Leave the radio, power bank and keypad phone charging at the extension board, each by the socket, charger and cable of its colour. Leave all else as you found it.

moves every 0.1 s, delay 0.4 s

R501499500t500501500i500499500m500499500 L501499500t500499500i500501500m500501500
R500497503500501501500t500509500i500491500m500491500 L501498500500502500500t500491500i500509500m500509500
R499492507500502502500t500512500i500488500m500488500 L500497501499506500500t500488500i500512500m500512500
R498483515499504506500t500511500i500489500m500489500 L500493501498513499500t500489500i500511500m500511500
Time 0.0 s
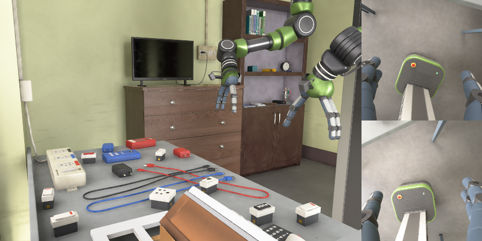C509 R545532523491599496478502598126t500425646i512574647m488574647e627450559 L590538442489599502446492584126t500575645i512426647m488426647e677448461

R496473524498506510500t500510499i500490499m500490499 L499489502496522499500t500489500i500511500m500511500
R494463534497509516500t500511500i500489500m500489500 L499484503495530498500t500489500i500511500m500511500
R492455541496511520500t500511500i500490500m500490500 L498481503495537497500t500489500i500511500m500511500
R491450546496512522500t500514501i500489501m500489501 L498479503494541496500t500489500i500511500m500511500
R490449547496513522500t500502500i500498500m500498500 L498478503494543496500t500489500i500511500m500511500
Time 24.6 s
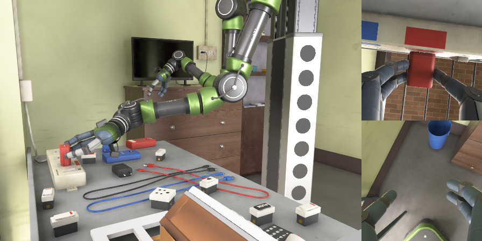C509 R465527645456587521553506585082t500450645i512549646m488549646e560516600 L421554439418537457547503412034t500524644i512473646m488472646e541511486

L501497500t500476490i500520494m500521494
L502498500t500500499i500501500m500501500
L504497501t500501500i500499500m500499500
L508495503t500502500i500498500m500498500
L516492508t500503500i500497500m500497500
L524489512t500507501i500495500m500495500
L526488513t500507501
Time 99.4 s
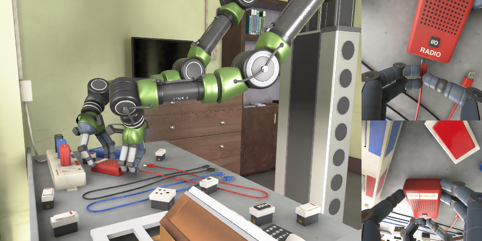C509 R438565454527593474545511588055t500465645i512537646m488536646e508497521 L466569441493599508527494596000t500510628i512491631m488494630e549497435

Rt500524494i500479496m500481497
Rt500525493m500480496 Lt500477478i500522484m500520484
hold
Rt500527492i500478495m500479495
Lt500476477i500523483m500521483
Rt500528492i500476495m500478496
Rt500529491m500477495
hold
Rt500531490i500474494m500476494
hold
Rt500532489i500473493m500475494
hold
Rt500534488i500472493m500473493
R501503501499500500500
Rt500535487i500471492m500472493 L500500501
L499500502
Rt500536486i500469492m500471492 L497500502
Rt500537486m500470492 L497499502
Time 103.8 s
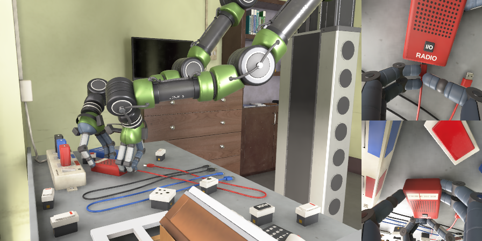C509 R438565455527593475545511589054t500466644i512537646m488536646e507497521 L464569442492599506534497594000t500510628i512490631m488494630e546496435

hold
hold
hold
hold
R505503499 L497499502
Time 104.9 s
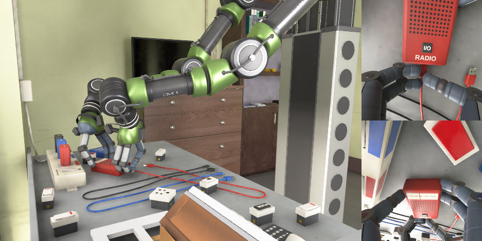C509 R438565455527593474545511588054t500466644i512537646m488536646e508497521 L463569442495599509545494589000t500510628i512491631m488494630e541490434

L494499504
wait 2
R507503497 L497499502500501501500
R505503498 L499499501
R503503499 L501499500
R502503500 L502500499500501500500
R501503500
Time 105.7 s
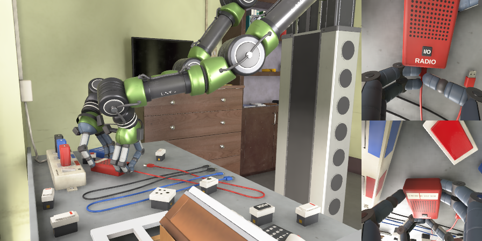C509 R438565455526593475546511588054t500466644i512537646m488536646e508497521 L462569442495599509545494589000t500510628i512491631m488494630e539489434

hold
hold
hold
R501501500t500522494i500481497m500482497 Lt500486490i500513493m500512493
R501500501t500499500i500499500m500499500 L501500500t500500501i500501500m500501500
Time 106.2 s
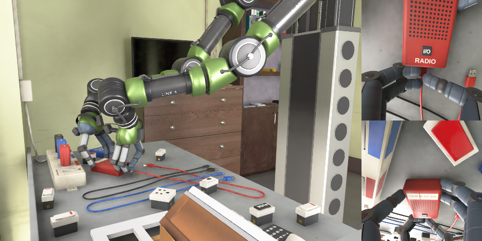C509 R438565455527593474545511588054t500466644i512537646m488536646e507497521 L462569442494599510546494588000t500510628i512491631m488494630e540490434

Rt500499500i500501500m500501500 Lt500502500i500499500m500499500
Rt500498500i500502500m500502500 L501499500t500503500i500497500m500497500
Rt500498500i500503500m500503500 L501497500t500504500i500495500m500495500
R501498500t500492500i500507500m500508500 L501492501t500509500i500491500m500489500
R501492500t500489501i500509500m500508500 L501484501t500507501i500491500m500490500
R501485500t500492501i500509500m500505500 L501476501t500504501
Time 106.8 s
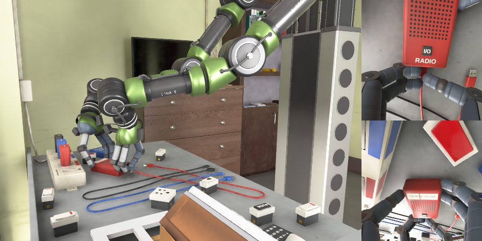C509 R438565455527593474545511588057t500464644i512538646m488537646e507497521 L462569442494599510546494589000t500510628i512491631m488494631e540489434

R501476500t500497501i500502500 L502475500i500497500
R501470500i500499500 L502477500i500501500
R501471500 L501485500
R501476500i500498500
R501486501
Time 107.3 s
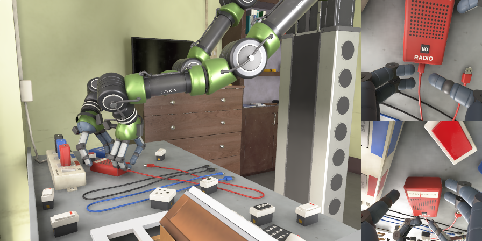C509 R438564455527593474545512588076t500453645i512547646m488545646e508497521 L462565442494599509546494588019t500519629i512481631m488483630e541491435

hold
R501497500
R501498500
hold
hold
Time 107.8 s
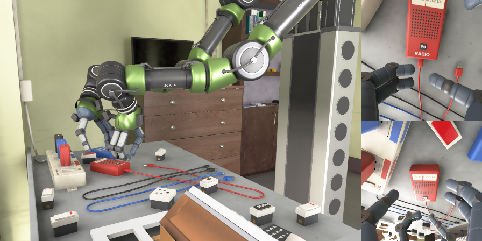C509 R438554455527593474545512588076t500453646i512546646m488545646e509498522 L462559442494599509546494588020t500519629i512482630m488482631e542492435

R501498506501500503500 L505499496499501504500
R501497514501501506500 L510498492497502508500
R502496528501502513500 L519496483494505515500
R503495540502502519500 L526493476490508521500
R504493551502503527500 L534492469486513526500
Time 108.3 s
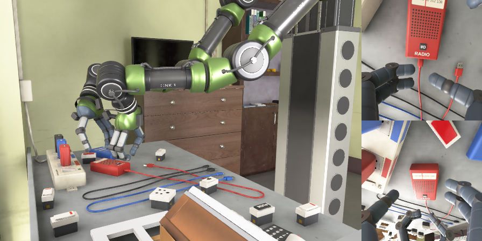C509 R438553455527593474545512588076t500453646i512546646m488545646e509498522 L462559442494599509547494588019t500519629i512482630m488482631e542492435

R504492558502504533500 L539491464482518527500
R504492562501505536500 L542490460478523525500
R503492564501505537500 L542489459474527521500
R502492566502505534500 L542489458471529515500
R501492568504504530500 L542489457470529509500
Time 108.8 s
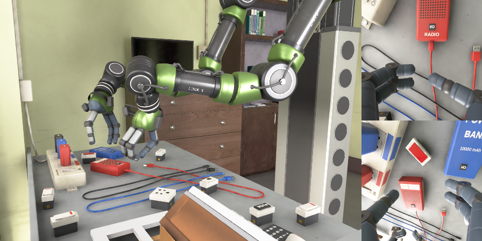C509 R438551470502597475544522587076t500453646i512546646m488545646e522507530 L471557433468595499555519582019t500519629i512482630m488482631e561505436

R501491570506504522500 L543489454469529502500
R500491571508503514500 L544489452468528497500
R499491571509503505500 L545488450469528491500
R498491571510503498500 L546488449470528486500
R498490571511503494500 L546487449473528481500
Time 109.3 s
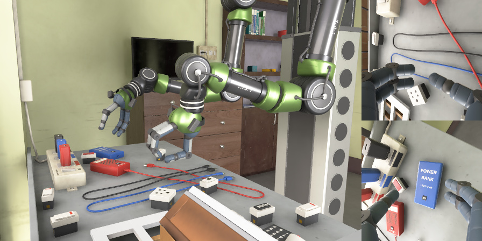C509 R437548498454586479534539586076t500453646i512546646m488545646e550516543 L488552415442580484570559540019t500519629i512482630m488482631e588515440

R498490571511503492500 L545487449477528477500
R498490571510503493500 L545487448483528473500
R498490570510503496500 L545487447488528471500
R499491565508502500500 L546486445492528471500
R500492557507502502500 L547486445495529473500
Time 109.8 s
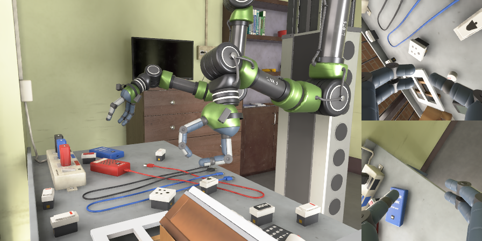C509 R436544528450586492536529589076t500453646i512546646m488545646e556516545 L508547393446580475584551481019t500519629i512482630m488482631e600516443

R501494544505501503500 L545487447496528477500
R501496530504501503500 L541488452497526482500
R501498517 L532491463497520489500
L522493474497515494500
L512496486
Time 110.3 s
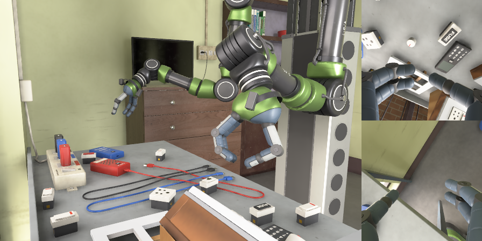C509 R435540556452588504539518590076t500453646i512546646m488545646e550516548 L528542371471594481579513440019t500519629i512482630m488482631e597516440

hold
hold
hold
hold
R501496500e500497500 L500497500e499497499
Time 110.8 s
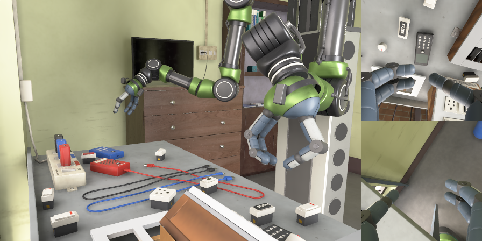C509 R435540562450586506539516591076t500453646i512546646m488545646e549516549 L539539358479597484563501422019t500519629i512482630m488482631e597516438

R501490500e500492500 L500491500e499491499
R501483500e500484500 L500484500e499484499
R501477500e500478500 L501477500e499478500
R501471500e499475500 L501471500e499475499
R501467500e498474500 L501467500e498474498
R500469500e499474500 L501469500e498474498
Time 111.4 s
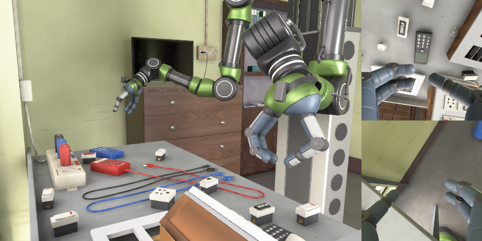C509 R435538562450586507539516591076t500453646i512546646m488545646e549515549 L539537358479597484563500422019t500519629i512482630m488482631e597515438

R500472500e499474500 L501471500e499474499
R501475500e500474500 L501475500e500474500
R501474501e501474500 L501474500e500474500
R501474501e501474500 L501474501e500474500
R501473501e500474500 L501473501e499474500
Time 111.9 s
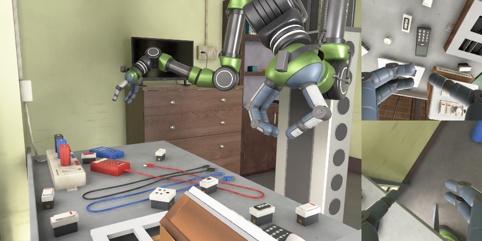C509 R435526562450586507539516591076t500453646i512546646m488545646e549505549 L539525358479597484563500422019t500519629i512482630m488482631e597505437

R501474500e500474500 L501474500e500474500
R501474500e501474500 L501474500e500474500
R501473500e500474500 L501473500e499474499
R501474500e500474500 L501474500e499474500
R501474500e500474500 L501474500e499474500
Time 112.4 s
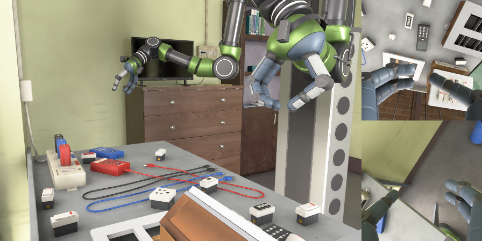C509 R435515562450586507539516591076t500453646i512546646m488545646e549493549 L539514358479597484563500422019t500519629i512482630m488482631e597493437

R501474500e500474500 L501474500e500474500
R501474500e500474500 L501474500e500474500
R501475500e501474500 L501476500e500474500
R501479500e502474499 L501480501e501474501
R501485501e502480499 L501486501e501480501
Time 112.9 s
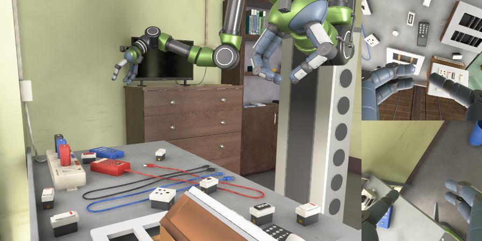C509 R435504562450586507539516591076t500453646i512546646m488545646e549482549 L539503358479597484563500422019t500519629i512482630m488482631e597482437

hold
hold
hold
hold
Lt500504505i500496504m500496504
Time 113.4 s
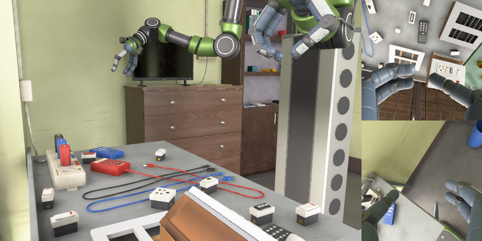C509 R435495562450586507539516591076t500453646i512546646m488545646e549471549 L539495358479597484563500422019t500519629i512482630m488482631e597472437

Lt500518514i500483513m500483513
Lt500539517i500462517m500462517
R501499500 Lt500545512i500452511m500452511
L501499500t500537503i500466504m500466504
Lt500521498i500479498m500479498
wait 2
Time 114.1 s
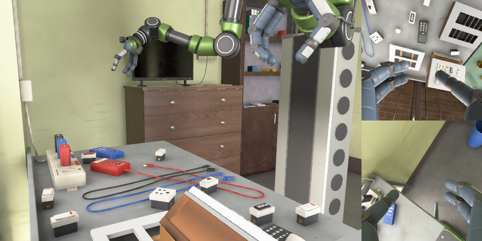C509 R435495562450586507539516591076t500453646i512546646m488545646e549471549 L539494358479597484563500422055t500537643i512465644m488465644e597471438

L501505500499500500500t500499500i500501500m500501500
L501513500t500490500i500510500m500510500
L501528501497500501500t500488500i500512500m500512500
L501541501495500502500t500489499i500511499m500510499
L501554501494500503500t500490499i500510499m500510499
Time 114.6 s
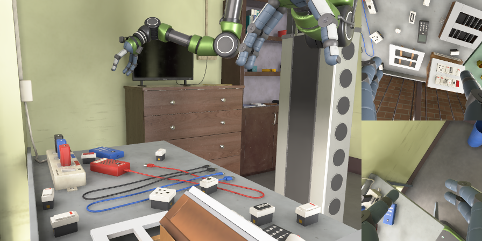C509 R435495562450586507539516591076t500453646i512546646m488545646e549471549 L539494358479597484563500422126t500575646i512427647m488427647e597471438

L501563501494500503500t500489500i500511500m500511500
L501568501497500502500t500488500i500512500m500512500
L501570500500500500500t500488500i500513500m500512500
L500568500504501499500t500495500i500504500m500503500
L500564499505501498500t500478498i500516499m500517499
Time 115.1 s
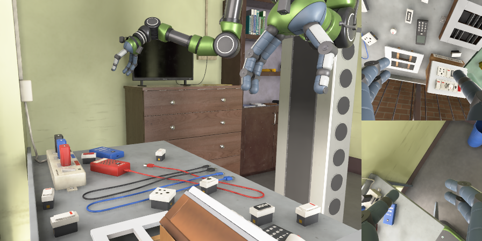C509 R435495562450586507539516591076t500453646i512546646m488545646e549471549 L539504358479596480563498422104t500562646i512440647m488440647e602471442

L499555498505501498500t500498500i500502500m500502500
L499545498504500498500t500478496i500518498m500518498
L499531498t500506500i500497500m500497500
L499519499
hold
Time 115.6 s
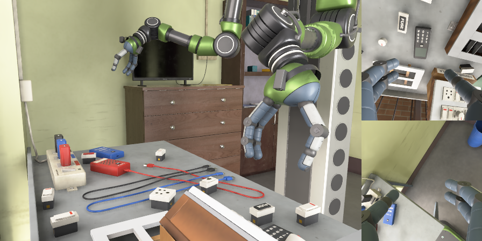C509 R435495562450586507539516591076t500453646i512546646m488545646e549471549 L539536358478596480562498422069t500543645i512457646m488456647e602471442

hold
hold
hold
L500504500
L499510499500501500500
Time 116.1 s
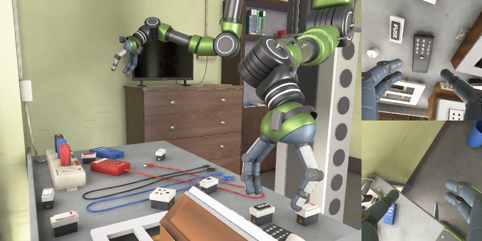C509 R435495562450586507539516591076t500453646i512546646m488545646e549471549 L538550357480597484562500422062t500540645i512461646m488460646e598471438

L497520497
L495527495500502500500
L494530494
L495530495500502500500
L495525496
L497520497
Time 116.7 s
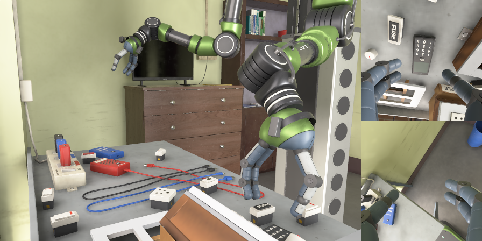C509 R435495562450586507539516591076t500453646i512546646m488545646e549471549 L537553357480597484562500421066t500543645i512459646m488459646e596470437

L498513498
L499507499
hold
hold
hold
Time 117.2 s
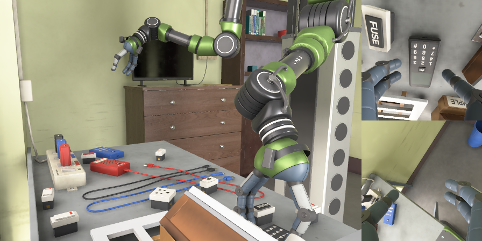C509 R435495562450586507539516591076t500453646i512546646m488545646e549471549 L535564355480597484560500420066t500543645i512459646m488459646e590469430

Lt500495500i500504500m500504500
Lt500488500i500512500m500512500
Lt500488500i500512500m500512500
Lt500489500i500512500m500512500
Lt500495499i500504499m500504499
Lt500488497i500509498m500508498
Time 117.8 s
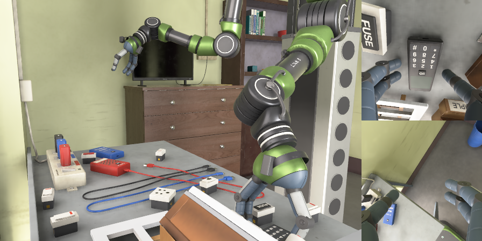C509 R435495562450586507539516591076t500453646i512546646m488545646e549471549 L534567354480597484560499420066t500542645i512459646m488459646e588468429

Lt500479493i500515496m500514496
Lt500478493i500517496m500516496
Lt500477493i500519495m500518495
L501497500t500478493i500520495m500519495
L501494500
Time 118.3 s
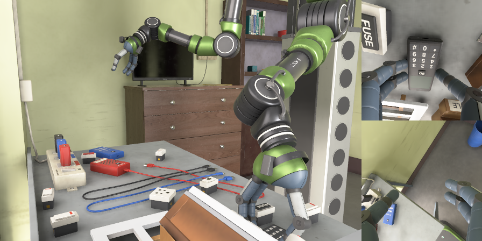C509 R435495562450586507539516591076t500453646i512546646m488545646e549471549 L534567354480597484560500420043t500530645i512470646m488470646e588468429

L501488500
L501483501
L501482501
L501485501
L500490500
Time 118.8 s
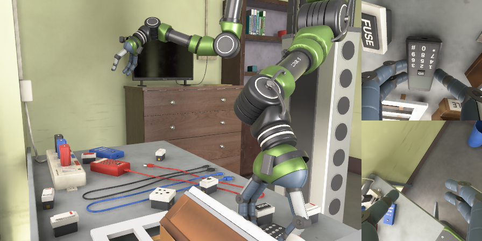C509 R435495562450586507539516591076t500453646i512546646m488545646e549471549 L534566354480597484560500420041t500528644i512470646m488470646e589469429

L501495500
hold
hold
L500494504500501500500
L499487509500503500500
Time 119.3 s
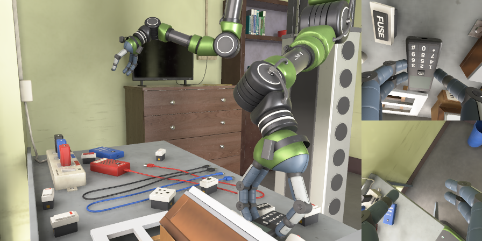C509 R435495562450586507539516591076t500453646i512546646m488545646e549471549 L534560354480597484560500420041t500528644i512470646m488471646e591469432

L496474519500507499500
L494462528501511498500
L492452538501514497500
L490446546501517497500
L488445552501520497500
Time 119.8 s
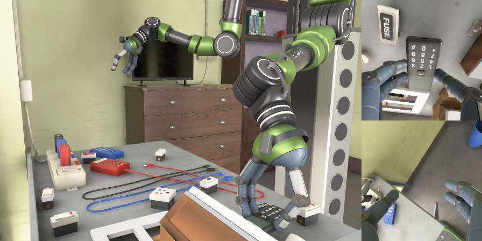C509 R435495562450586507539516591076t500453646i512546646m488545646e549471549 L534558356480597485558499419041t500528644i512470646m488471646e592470433

L488447556501522497500
L487451559501523497500
L486455563501524498500
L485461566502525498500
L485467569502527498500
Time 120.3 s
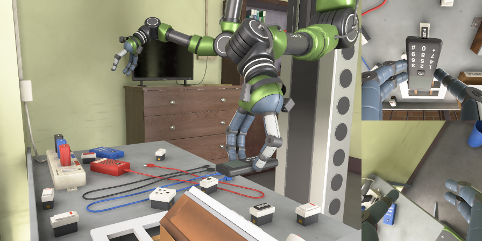C509 R435495562450586507539516591076t500453646i512546646m488545646e549471549 L530539372481598489541498409041t500528644i512470646m488471646e603471444

L484475572502528498500
L483483574502529499500
L483493574502529500500
L483503575503529500500
L483513574503529501500
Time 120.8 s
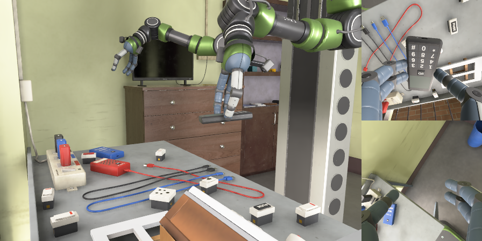C509 R435495562450586507539516591076t500453646i512546646m488545646e549471549 L524521399482598497506498400041t500528644i512470646m488471646e613471448

L483521573503528501500
L484530571503527501500
L484536568503526502500
L485543565503525502500
L486548562503524503500
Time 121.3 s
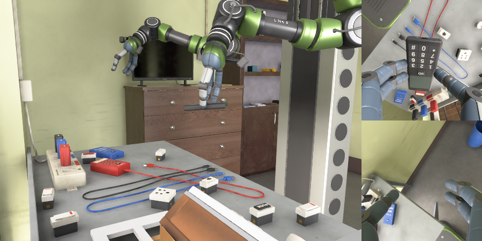C509 R435495562450586507539516591076t500453646i512546646m488545646e549471549 L515519433484599507461500408041t500528644i512470646m488471646e617470445

L487552559503522503500
L488556555503521503500
L489558551503519503500
L491559545503517503500
L493554536503514503500
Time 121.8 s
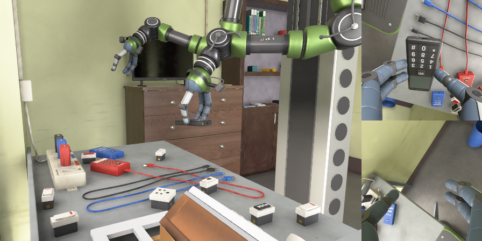C509 R435495562450586507539516591076t500453646i512546646m488545646e549471549 L508536461486598515430501429041t500528644i512470646m488471646e612471443

L495546527502511502500
L497533517
L499521508t500479494i500520494
L501511503
L502505501501501500500
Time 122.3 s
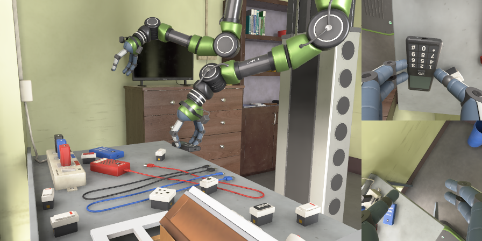C509 R434495562450586507539516591076t500453646i512546646m488545646e549471549 L504559481488597521414500449041t500528644i512470646m488471646e600471447

L501501500
hold
hold
hold
hold
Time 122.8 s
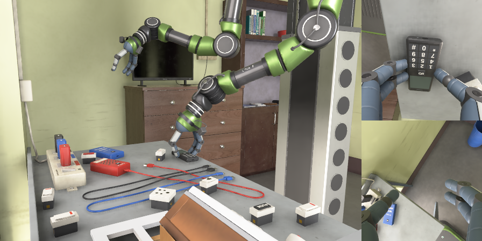C509 R435495562450586506539516591076t500453646i512546646m488545646e549471549 L503567484488597523412500453041t500529644i512470646m488471646e594471449

Lt500484496i500515496m500514497
Lt500494499i500505499m500505499
Lt500501500i500499500m500499500
Lt500502500i500498500m500498500
Lt500503500i500497500m500497500
Lt500503500i500496500m500496500
Lt500510500i500490500m500490500
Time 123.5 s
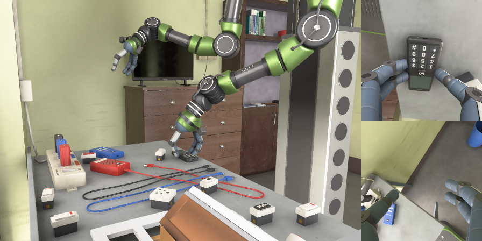C509 R435495562450586506539516591076t500453646i512546646m488545646e549471549 L503567484488597523412500453042t500530645i512470646m488470646e594471449

hold
hold
L500499500
Lt500502500
L501496499
L502492498
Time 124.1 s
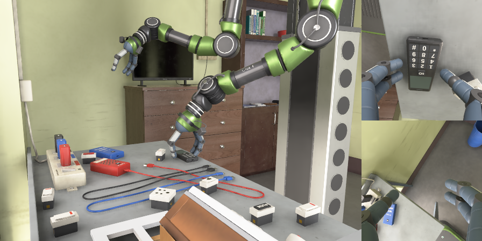C509 R435495562450586506539516591076t500453646i512546646m488545646e549471549 L503567484488597523412500453063t500540645i512460646m488460646e594471449

L504482495
L504473493t500500501
L505470492
L504473493
L504482495
L502491498
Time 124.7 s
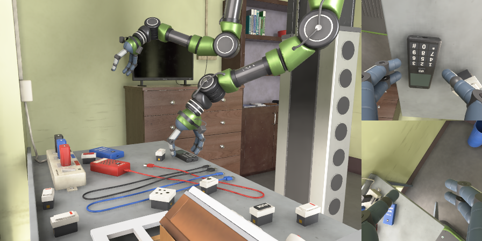C509 R434495562450586506539516591076t500453646i512546646m488545646e549471549 L503565484488597523412500453066t500542645i512459646m488459646e596471449

hold
hold
hold
Rt500505500i500496500m500496500 L502499498500496499500
Rt500521497i500483499m500483499 L503498496500492498500
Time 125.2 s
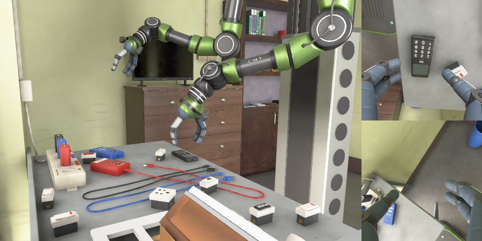C509 R435495562450586506539516591076t500453646i512546646m488545646e549471549 L505555481488597523412500453066t500542646i512459646m488459646e602471446

Rt500506499i500495500m500495500 L505496492500485495500
Rt500497500i500501500m500501500 L507495489500479492500
L509494485499472490500
L510494482499467488500
L511493481498464487500
L511492481498463487500
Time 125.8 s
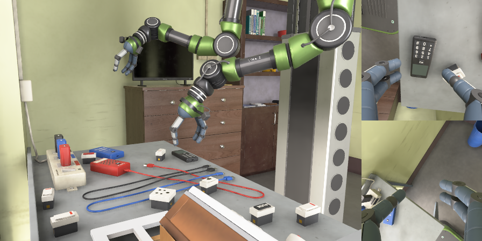C509 R435495562450586506539516591053t500466644i512536646m488535646e549471549 L505555480489597522416503446066t500542646i512459646m488459646e602471446

L511492481497462488500
L511492481496462488500
L511492481495462488500
L512493481495463488500
L511493481494463489500
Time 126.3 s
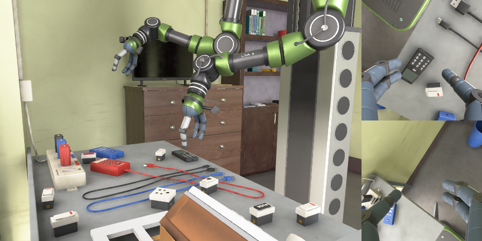C509 R435495562450586506539516591067t500457645i512541646m488541646e549471549 L509552473496598518451513414066t500542646i512459646m488459646e597471448

L511493480494463490500
L511493482494466491500
L510494484494470492500
L508495488495477494500
L505496492497484496500
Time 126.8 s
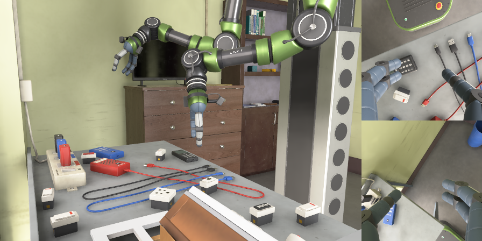C509 R435495562450586506539516591067t500457645i512541646m488541646e549471549 L513549466504599512502512401066t500542646i512459646m488459646e590470450

L503497495498491497500
hold
hold
L501500500
hold
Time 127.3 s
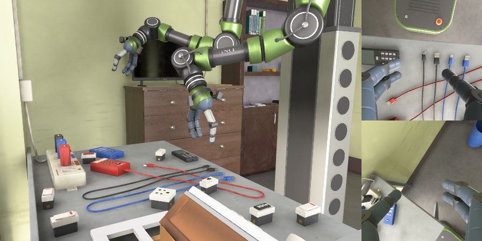C509 R435495562450586506539516591067t500457645i512541646m488541646e549471549 L517547459511599507548501412066t500542646i512459646m488459646e584469450

hold
hold
hold
R502498499
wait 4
Lt500505501i500495502m500495502
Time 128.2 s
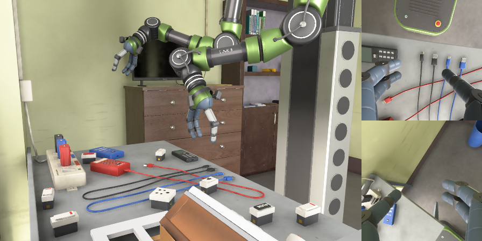C509 R435495562450586506539516591067t500457645i512541646m488541646e549471549 L518547458513599507551499414066t500542646i512459646m488459646e583469450

Lt500516502i500485503m500484503
Lt500526501i500475501m500476501
Lt500525499i500475499m500475499
Lt500518498i500482498m500482498
Li500491498
Lt500503499
hold
